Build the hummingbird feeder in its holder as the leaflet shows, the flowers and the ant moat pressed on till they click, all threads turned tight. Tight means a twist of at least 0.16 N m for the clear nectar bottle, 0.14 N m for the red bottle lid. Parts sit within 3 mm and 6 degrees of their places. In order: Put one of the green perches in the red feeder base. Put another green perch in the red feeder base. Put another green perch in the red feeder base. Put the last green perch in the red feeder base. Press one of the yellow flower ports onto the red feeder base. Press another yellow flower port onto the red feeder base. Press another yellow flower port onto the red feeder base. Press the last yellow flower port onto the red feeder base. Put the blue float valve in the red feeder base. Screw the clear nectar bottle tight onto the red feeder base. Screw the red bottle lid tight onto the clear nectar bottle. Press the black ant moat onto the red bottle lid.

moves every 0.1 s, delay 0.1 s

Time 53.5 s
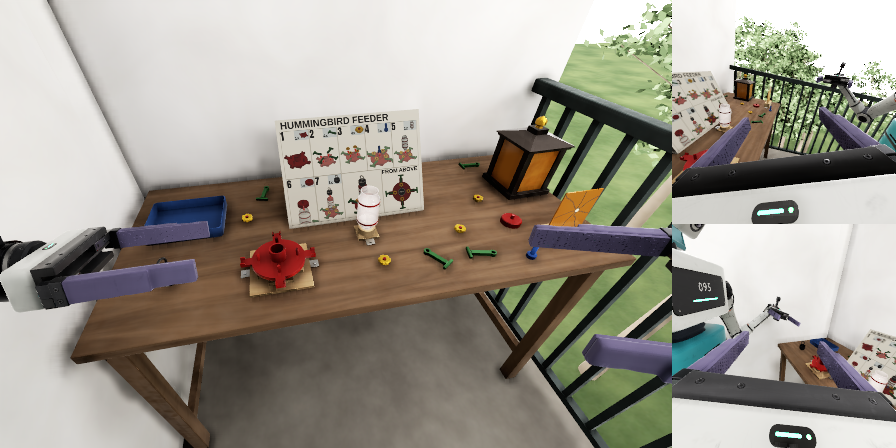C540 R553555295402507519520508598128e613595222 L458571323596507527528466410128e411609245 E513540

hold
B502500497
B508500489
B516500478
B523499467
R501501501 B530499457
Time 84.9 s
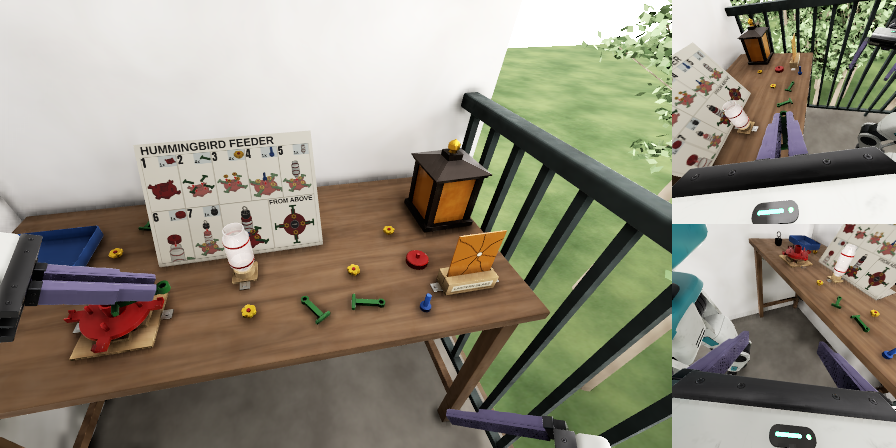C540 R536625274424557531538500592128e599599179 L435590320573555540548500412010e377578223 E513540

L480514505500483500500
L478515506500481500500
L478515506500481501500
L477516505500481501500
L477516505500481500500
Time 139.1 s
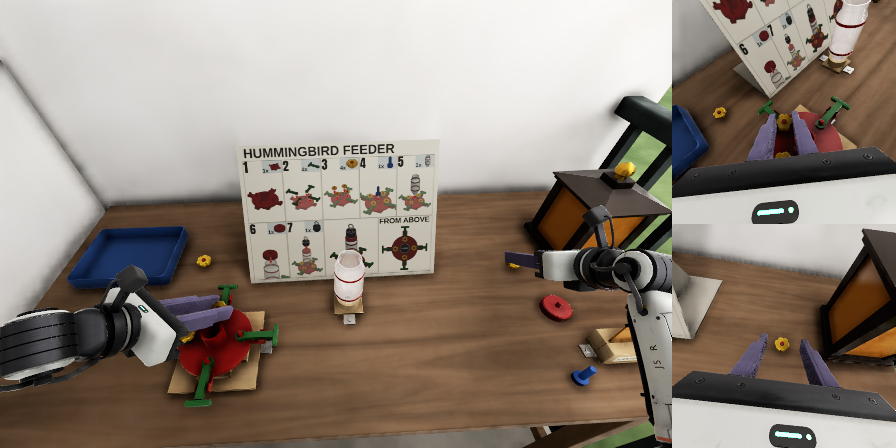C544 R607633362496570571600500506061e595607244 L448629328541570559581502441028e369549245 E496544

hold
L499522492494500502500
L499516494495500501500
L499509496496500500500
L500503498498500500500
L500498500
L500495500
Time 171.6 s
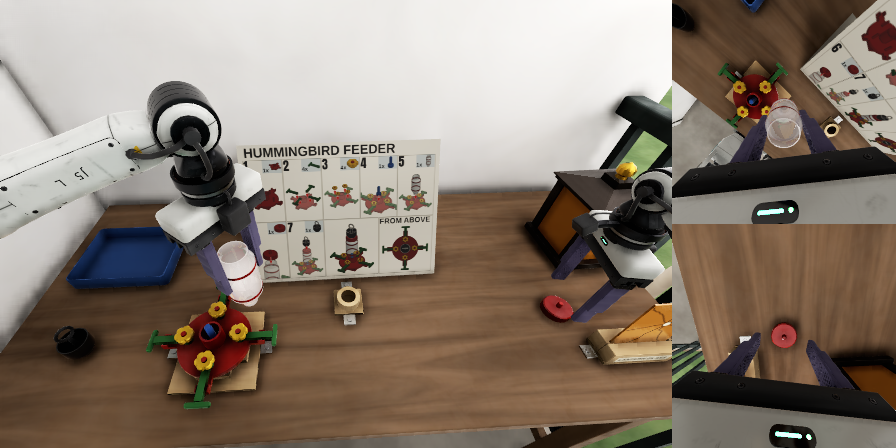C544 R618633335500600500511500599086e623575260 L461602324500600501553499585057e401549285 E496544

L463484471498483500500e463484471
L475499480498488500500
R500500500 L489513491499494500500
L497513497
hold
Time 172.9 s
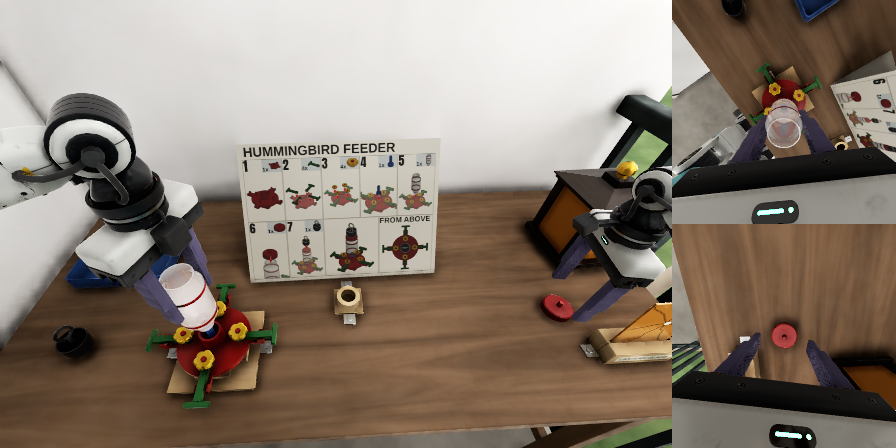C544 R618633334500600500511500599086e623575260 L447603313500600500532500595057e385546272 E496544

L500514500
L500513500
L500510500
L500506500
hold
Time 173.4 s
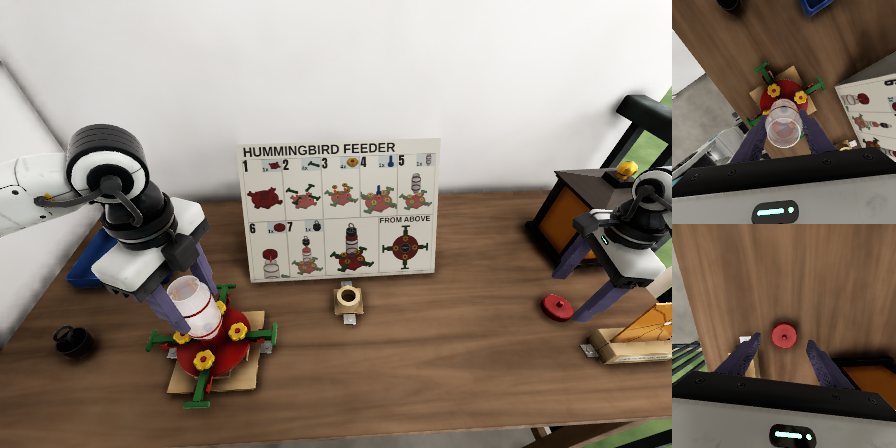C544 R618632335500600500511500599086e623575260 L447609313500600500532500595057e385549271 E496544

hold
L500502501500521500500
L500502501500542500500
L499502501500549500500
L499502501500550499500
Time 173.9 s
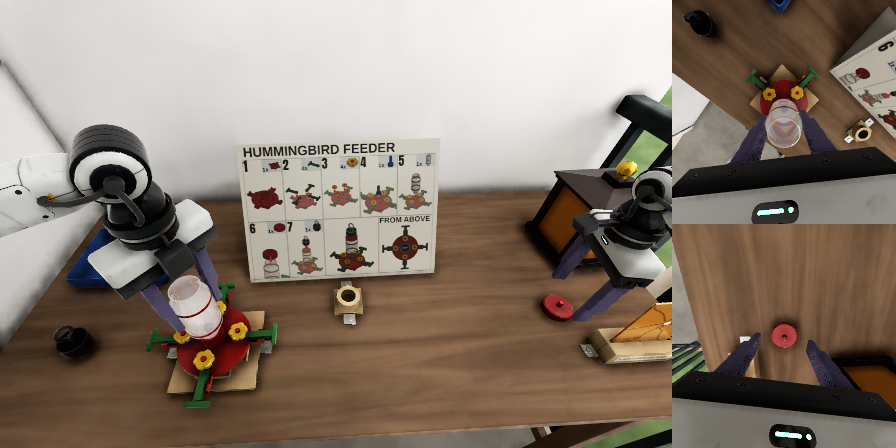C544 R617633335500600500511500599086e623575260 L447609313500600500567500574057e386549272 E496544

L500502501500550500500
L500502500500550500500e498495499
L500502501500551500500
L500502501500551500500
L500502501500550500500
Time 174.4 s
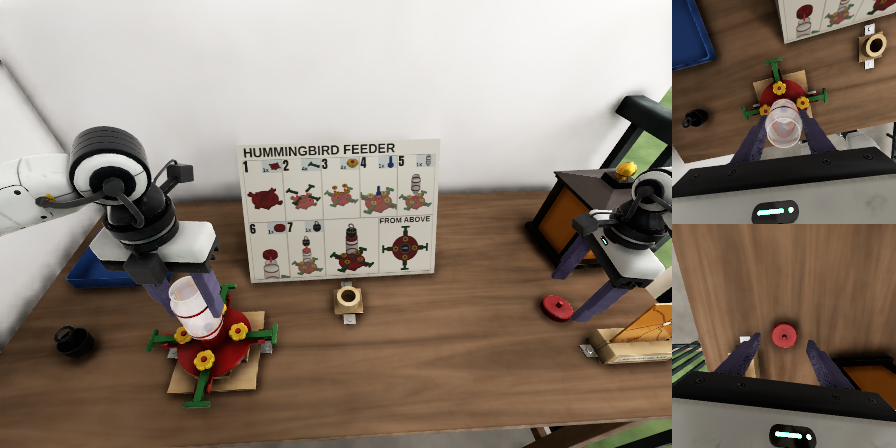C544 R618633335500600500511500599086e623575260 L447610313500600500599500488057e385547272 E496544

L500502501500550500500
L500502500500550500500
L500502500500550500500
L500502501500551500500
L500502501500551500500
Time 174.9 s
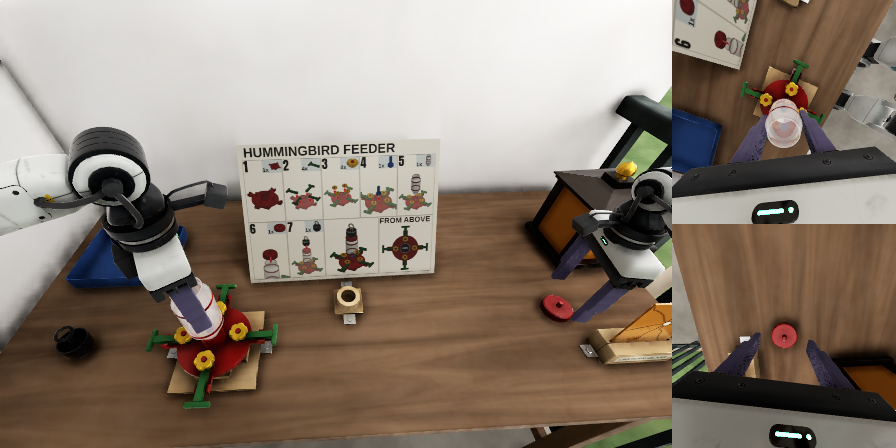C544 R617633335500600500511500599086e623575260 L447610313500600500547500412057e385547271 E496544

L500502501500550500500e501497501
L500502500500550500500
L500502500500550500500
L501502500500550500500
L501502500500551500500
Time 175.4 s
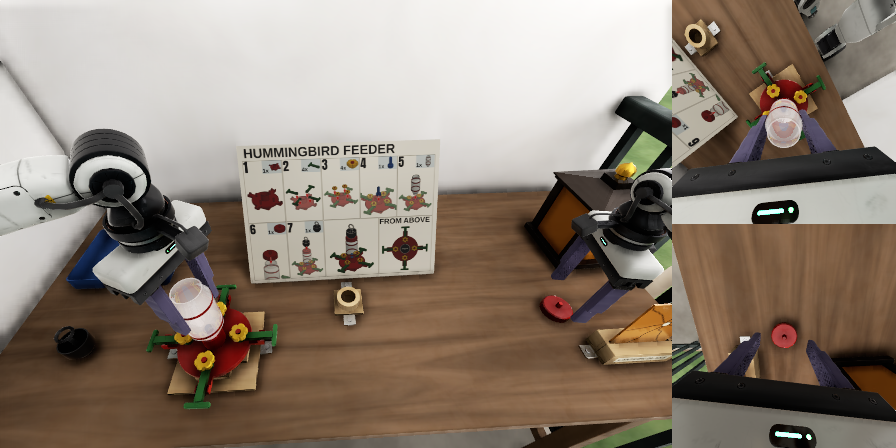C544 R618633335500600500511500599086e623575260 L447610313500600500456500410057e385546271 E496544

L501502500500551500500
L500502500501550500500e501496501
L500502500501550500500
L500502500501550500500
L500502500500551500500
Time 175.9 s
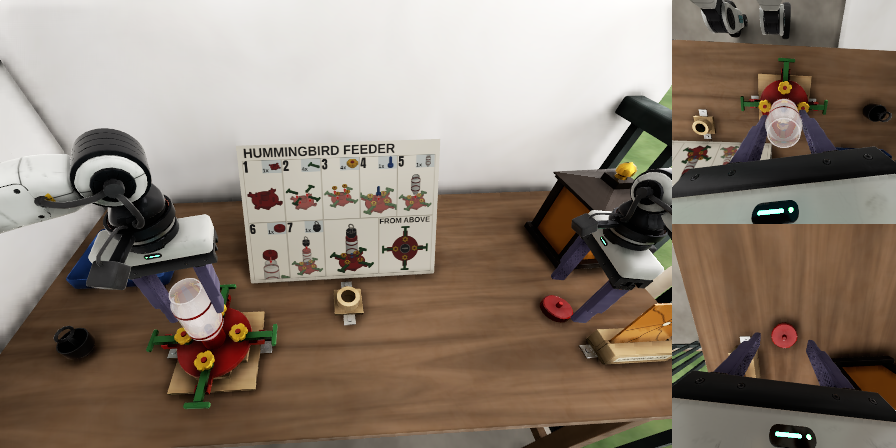C544 R617633334500600500511500599086e623575260 L447610313500600500401500485057e385545271 E496544

L500502500500551500500
L500502500501547500511
L500502500501529500500
hold
hold
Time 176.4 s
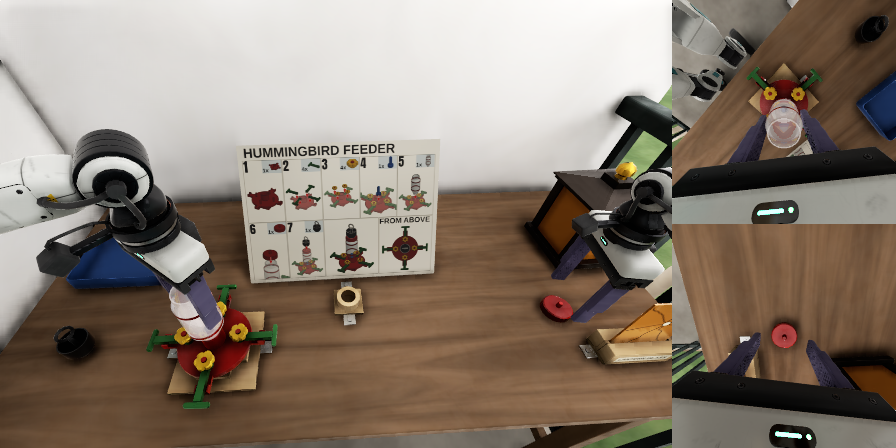C544 R618633335500600500511500599086e623575260 L447611313500600500417500555068e385545272 E496544

L500499500500497500500
L500499500500478500500
L500500500500458500500
L499500500500449500500e500499500
L500500500500448500500
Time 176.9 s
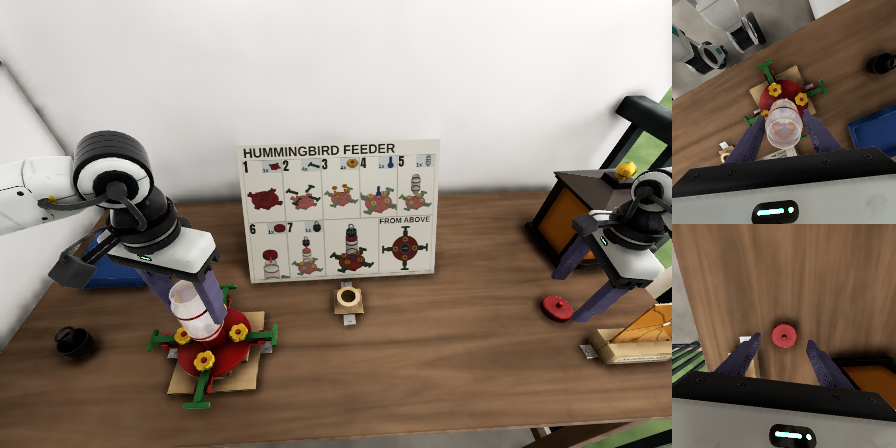C544 R618633334500600500511500599086e623575260 L447611313500600500401500515068e385545272 E496544

L500500500500448500500
L500500500500448500500
L500500500500448500500
L500500500500448500500
L500500500500447500500e500499500
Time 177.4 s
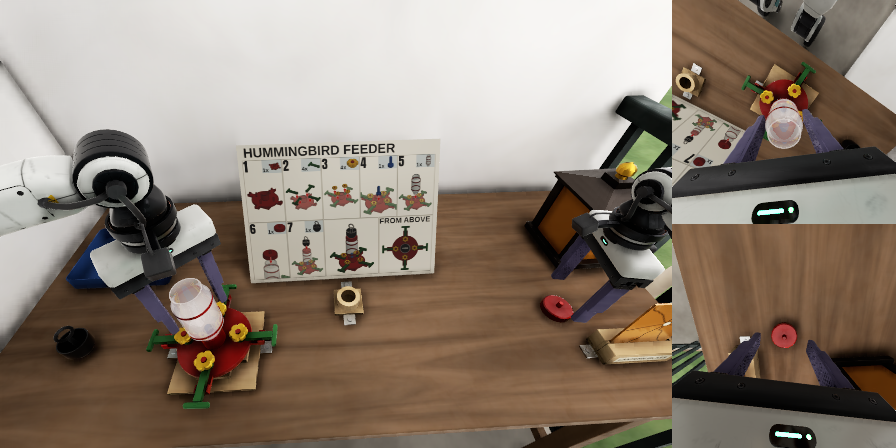C544 R618633334500600500511500599086e623575260 L447611313500600500434500425068e385546272 E496544

L500500500501447500500
L500500500501448500500
L500500500500448500500
L500500500500448500500
L500500500500448500500
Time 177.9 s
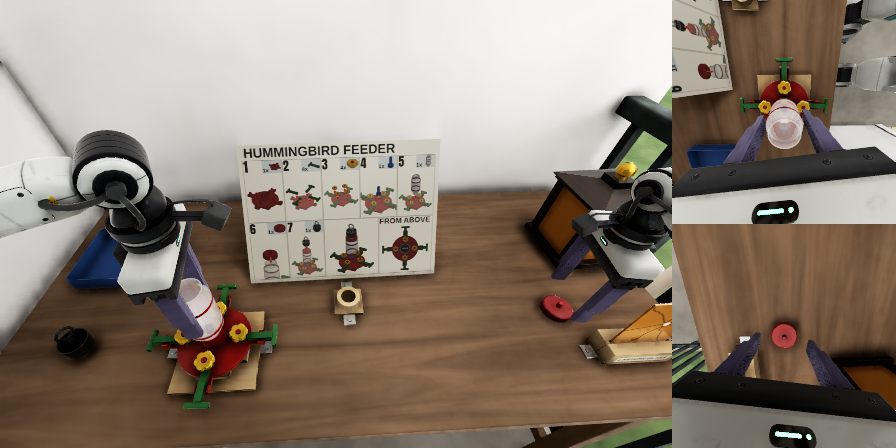C544 R618633334500600500511500599086e623575260 L447611313500600500529500404068e385547271 E496544

L500500500500448500500
L500500500500448500500e500501500
L501500500500448500500
L500500500501448500500
L500500500501448500500
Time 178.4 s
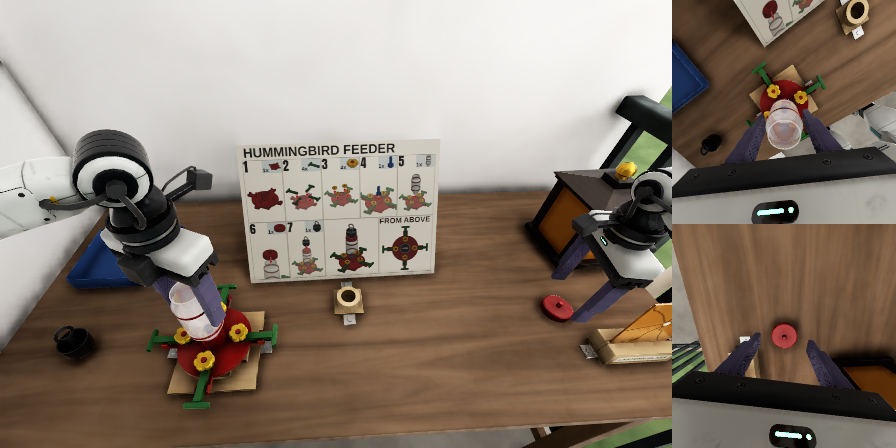C544 R617633334500600500511500599086e623575260 L447611313500600500596500473068e385548271 E496544

L500500500500448500500e500500500
L500501500500448500500
L500500500500448500500
L500500499500448500500
L500500500500447500500
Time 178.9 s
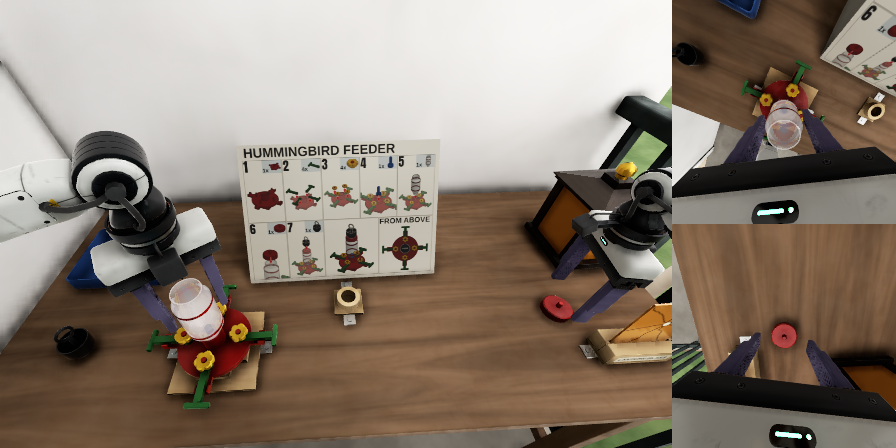C544 R618633335500600500511500599086e623575260 L447611313500600500574500567068e385549271 E496544

L500500500500447500500
L500500500500452500500e500500500
L500500500500471500500
L500500500500490500500
hold
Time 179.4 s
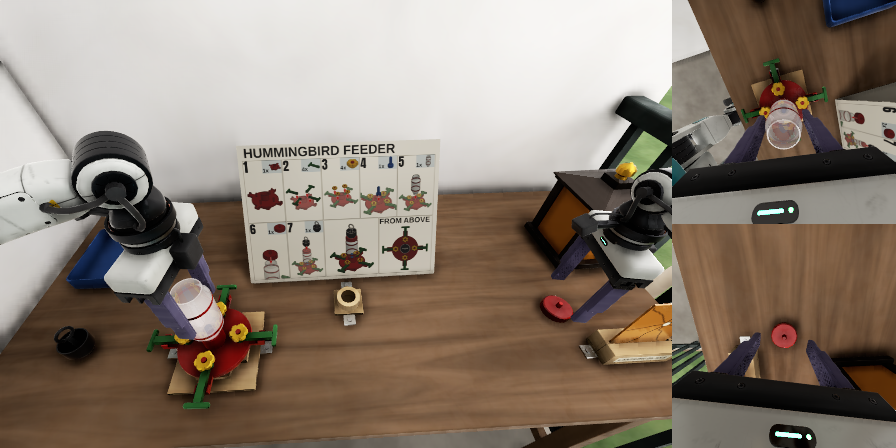C544 R618633334500600500511500599086e623575260 L447611313500600500507500600068e385550271 E496544

L500500500500500500486
hold
hold
hold
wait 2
L500500501500523500496
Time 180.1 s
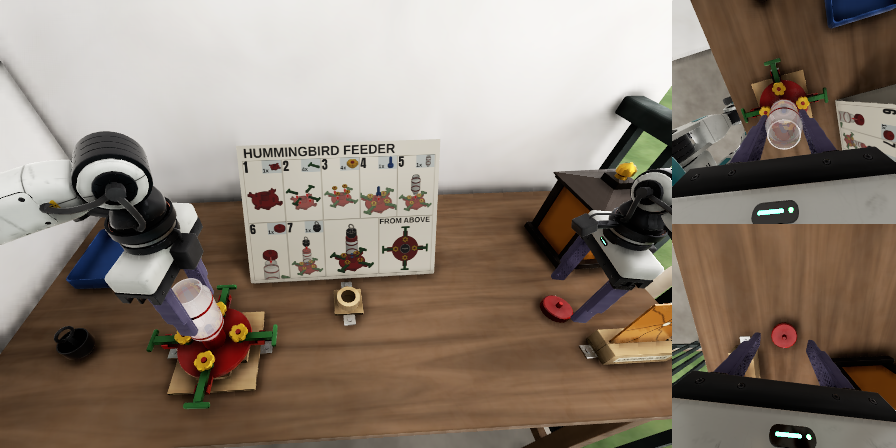C544 R618633334500600500511500599086e623575260 L447611313500600500506500600057e385550271 E496544

L500500501500545500500
L500500500500551500500
L500500500500552500500
L500500500500553500500
L500500500500552500500
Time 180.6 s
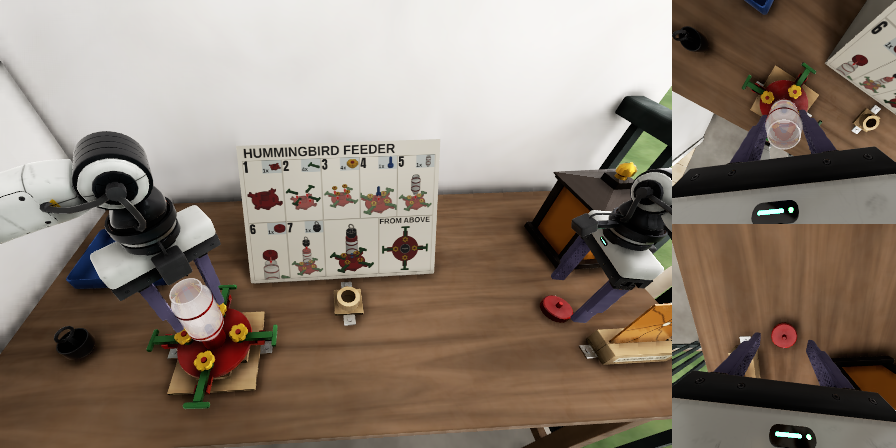C544 R618633334500600500511500599086e623575260 L447611313500600500579500562057e385550271 E496544

L500501500500552500500
L500500500500552500500e500495501
L500500500500552500500
L500500500500552500500
L500500500500553500500
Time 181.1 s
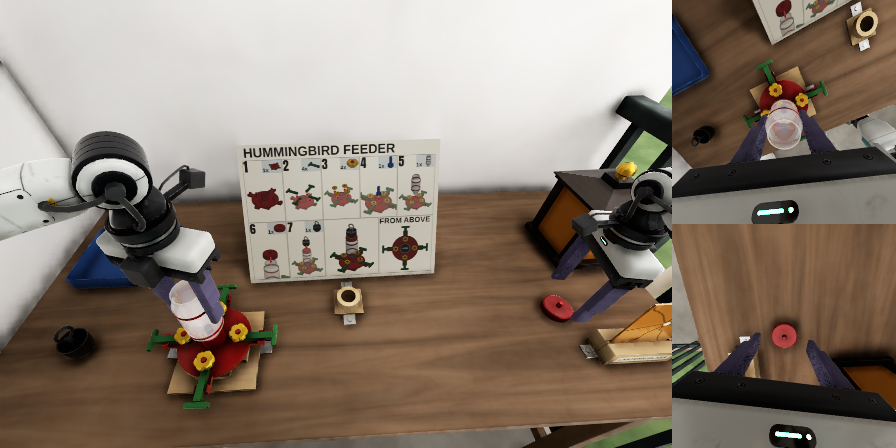C544 R617633334500600500511500599086e623575260 L447611313500600500594500467057e385548271 E496544

L500500500500553500500
L500500500500552500500
L500500500500552500500
L500500501500552500500e500495501
L500500501500552500500
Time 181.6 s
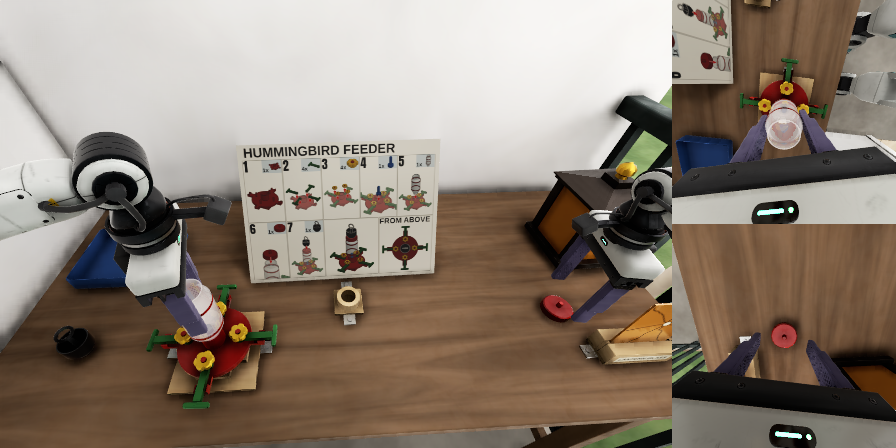C544 R618633334500600500511500599086e623575260 L447611313500600500522500403057e385547271 E496544

L500501501501552500500
L500501500501553500500
L499501501501553500500
L499500501500552500500
L500500501500552500500
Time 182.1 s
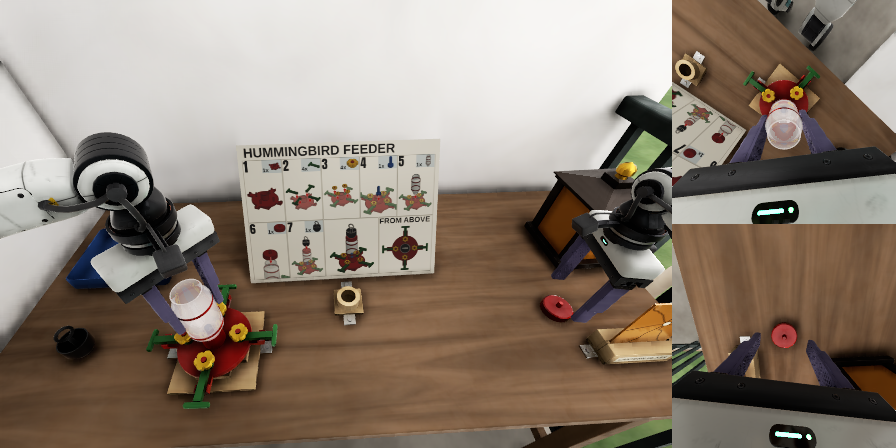C544 R617633335500600500511500599086e623575260 L447611313500600500429500429057e385546271 E496544

L500501501501552500500
L500501500501552500500e498495499
L500501500501552500500
L500501501500552500500
L500501501500549500511
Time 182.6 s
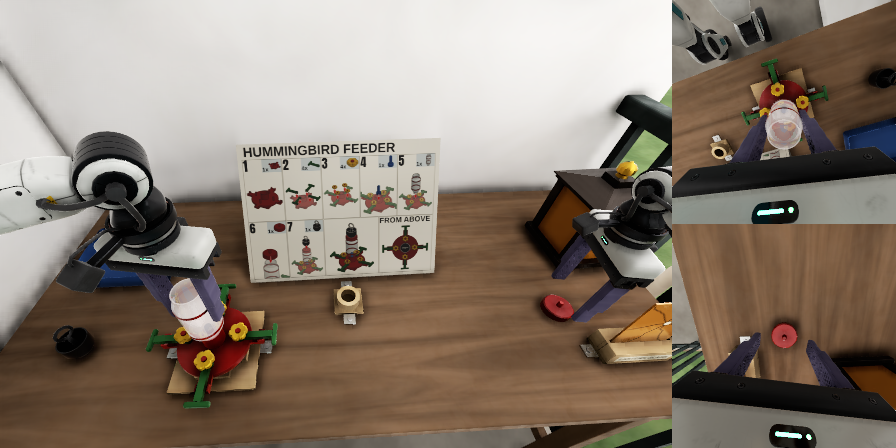C544 R617633334500600500511500599086e623575260 L447611313500600500402500521057e385544272 E496544

L500501500501530500500
L500500500501510500500
hold
L500500500500496500500
L500500500500479500500
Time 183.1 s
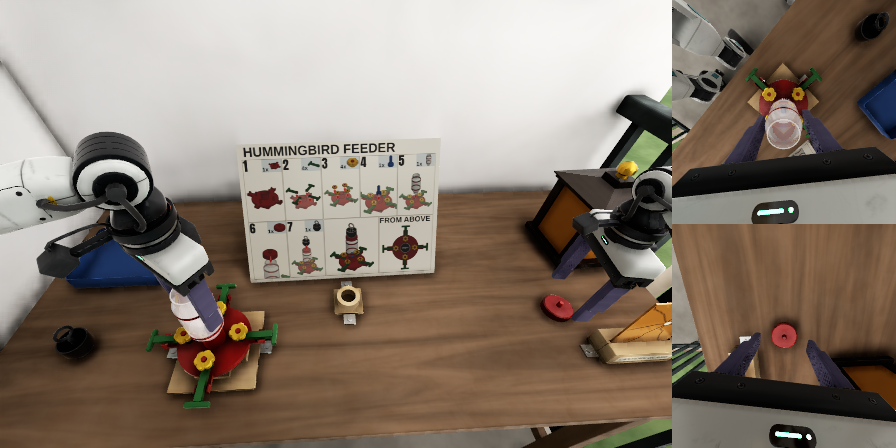C544 R618633334500600500511500599086e623575260 L447611313500600500416500555068e385544272 E496544

L500500500500460500500
L500500500500452500500
L500500500500451500500
L500500500500451500500e500499500
L500500500500451500500
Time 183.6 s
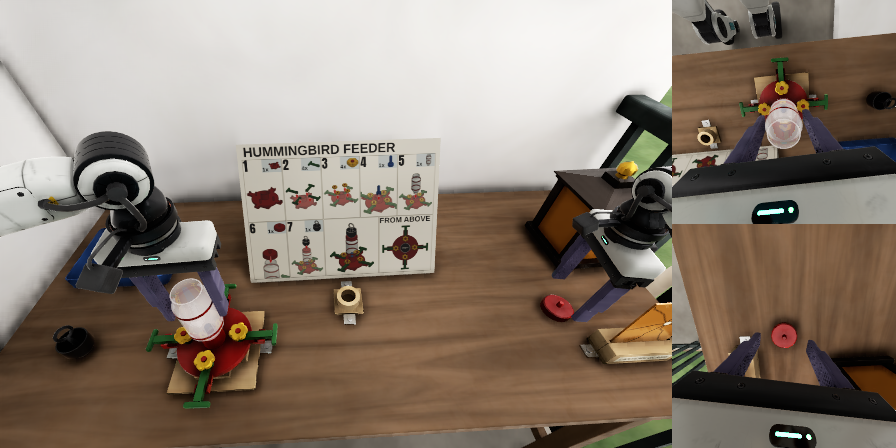C544 R618633334500600500511500599086e623575260 L447611313500600500402500480068e385545272 E496544

L500500500500450500500
L500501500500450500500
L500500500500451500500
L500500500500451499500
L500500500501451500500
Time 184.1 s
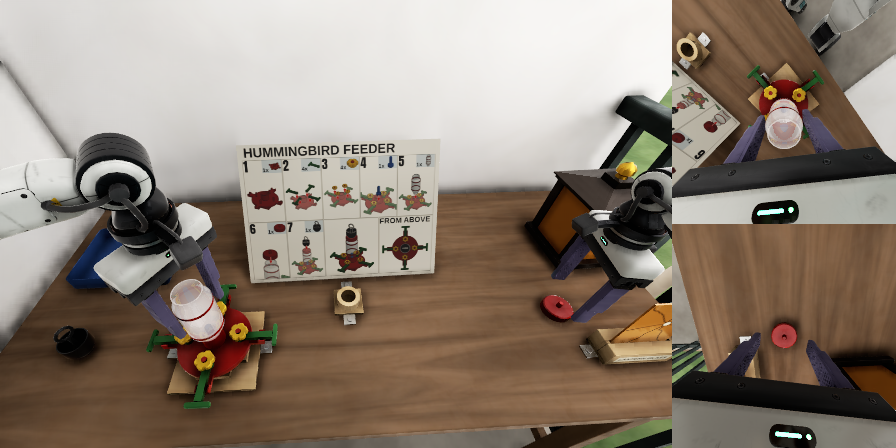C544 R618633334500600500511500599086e623575260 L447611313500600500460499408068e385546272 E496544

L500500500500451500500e500499500
L501500500500451500500
L500500500500450500500
L500500500500451500500
L500500500500451500500
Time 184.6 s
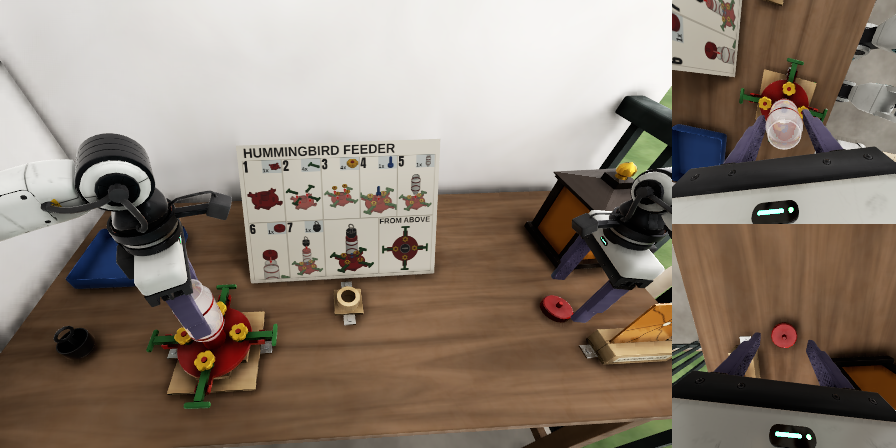C544 R618633334500600500511500599086e623575260 L447612313500600500552500414068e385547271 E496544

L500500500500451500500
L500500500500451500500
L500500500500450500500
L500500500500450500500e500499500
L500500500500451500500
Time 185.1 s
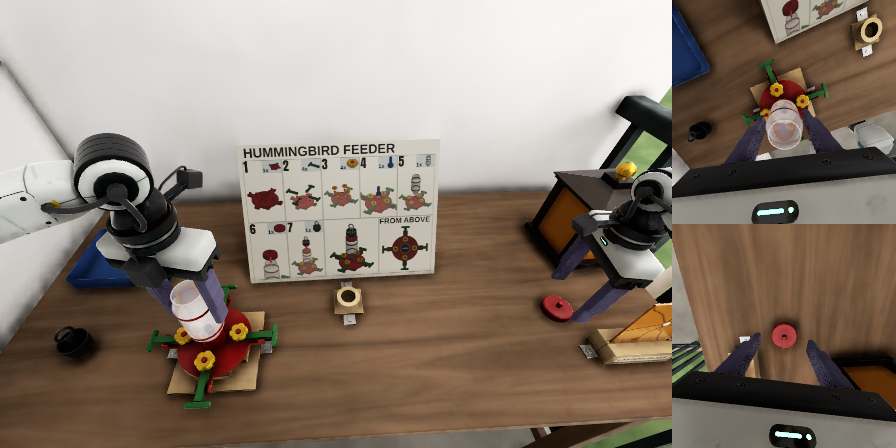C544 R618633334500600500511500599086e623575260 L447612313500600500600500492068e385549271 E496544

L500500500500454500500
L500500499500472501500
L500500500500491501500
hold
L500500500500500500486
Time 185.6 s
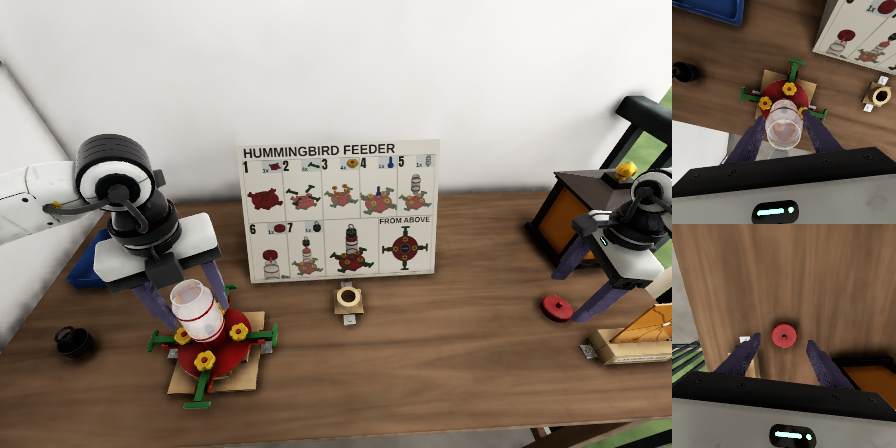C544 R618633334500600500511500599086e623575260 L447612313500600500589500545068e385549271 E496544

hold
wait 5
L500500500500500500496
hold
hold
L500500500500522500500
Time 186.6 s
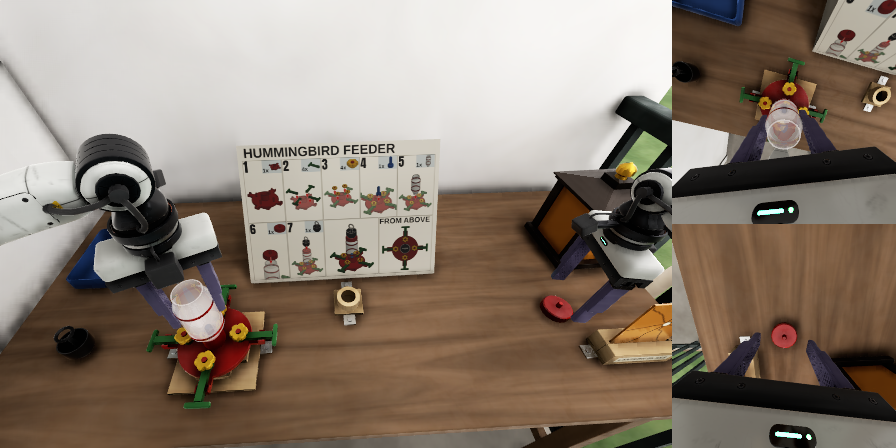C544 R618633334500600500511500599086e623575260 L447612313500600500590500545057e385549271 E496544

L500500500500544500500
L500500500500550500500
L500500500500550500500
L500500500500550500500
L500500500500550500500
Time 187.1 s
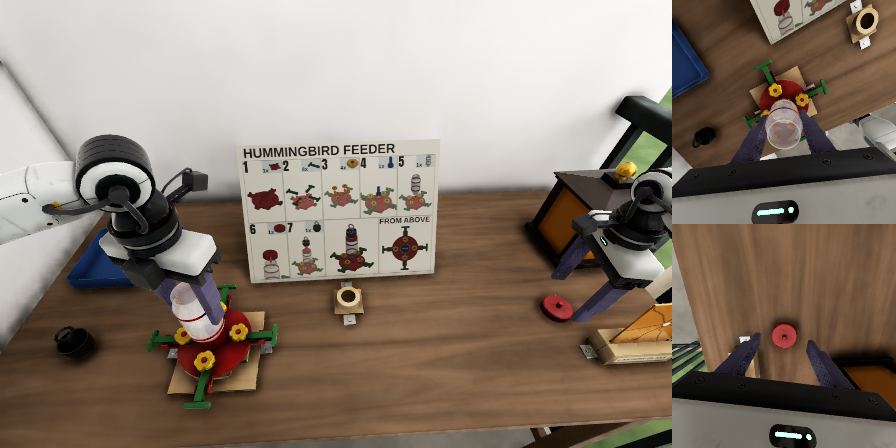C544 R618633334500600500511500599086e623575260 L447612313500600500594500466057e385549271 E496544

L500500500500551500500e499495500
L500500500500551500500
L500500500500550500500
L500500500500550500500
L500500501500551500500
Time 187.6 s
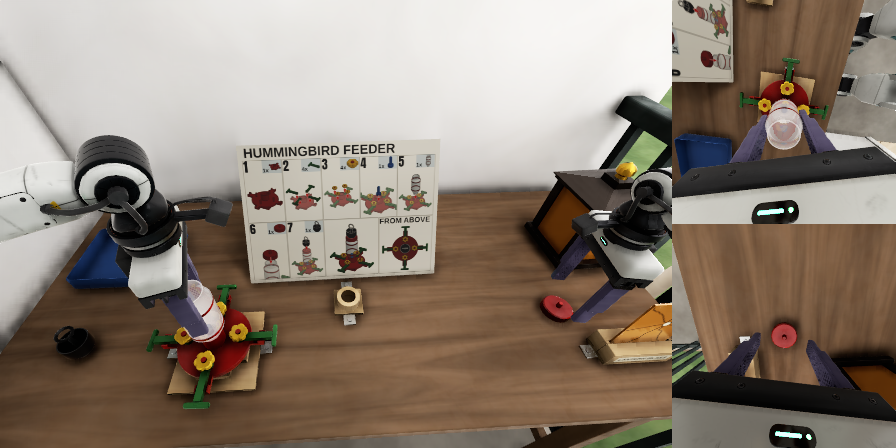C544 R618633334500600500511500599086e623575260 L447612313500600500525500403057e385547271 E496544

L500500501500551500500
L500500500500551500500
L499500501500547500500
L499500501500530500500
L500500501500513500506
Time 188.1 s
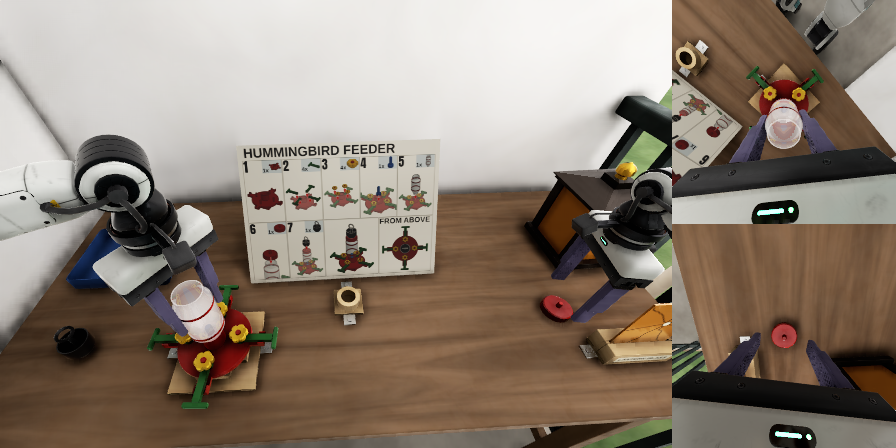C544 R618633335500600500511500599086e623575260 L447612313500600500442500419058e385547271 E496544

L500500500501505500504
hold
hold
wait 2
R500507500500500500496 L501500500500504500518
R500514500500500500488
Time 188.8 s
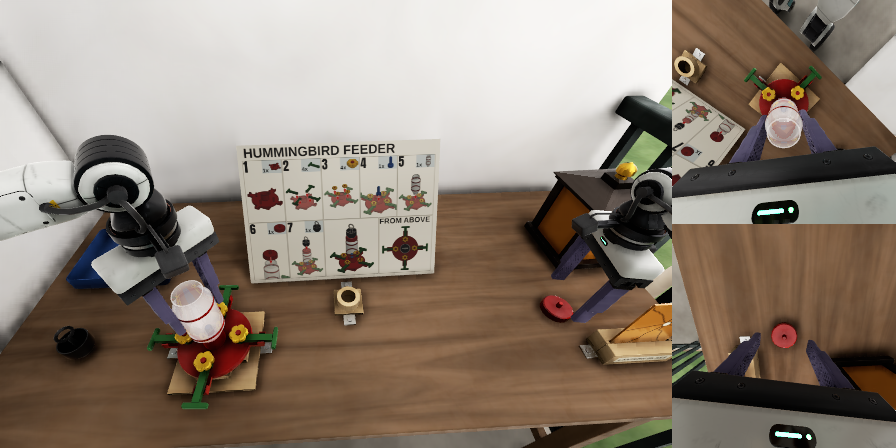C544 R618633334500600500511500599086e623575260 L447612313500600500438500421058e385547271 E496544

R500520500
R501522500500500500483
R500520500 L500500500500501500500
R500514500 L500498500
R500507500 L499489500
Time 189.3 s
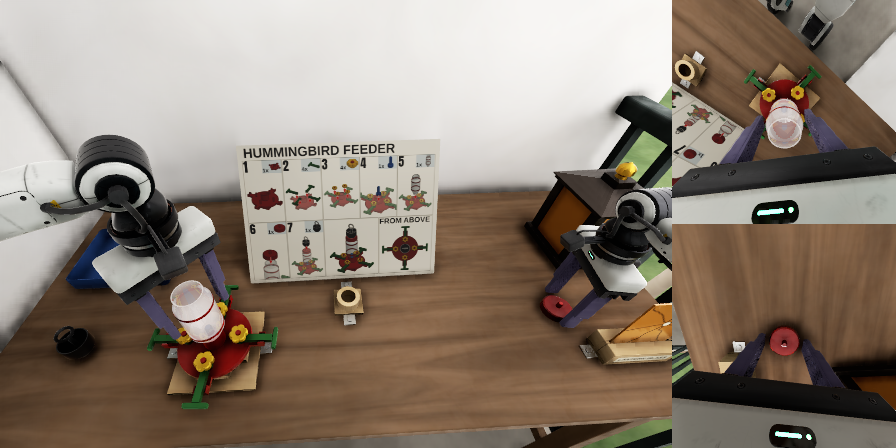C544 R618643334500600500511500599069e622578260 L447612313500600500436500423076e385547271 E496544

R500502500500500500483 L500477500e499487501
L500466500
R500500500 L499461501499499500500
L499468506498493497500
R500500500500500500496 L498480511496487494500
